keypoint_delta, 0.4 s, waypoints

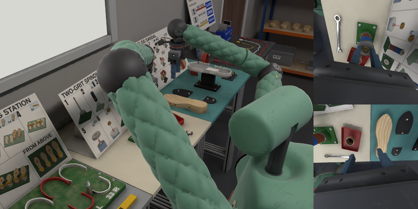R 93 604 1337, 0 100 0, 33 0 94, 66. L -48 650 1137, 0 100 0, -82 0 58, 27. Camera 1681, 0 50 86, 100 -1 0

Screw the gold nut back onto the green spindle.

R500500500 L500500500515500490485500510
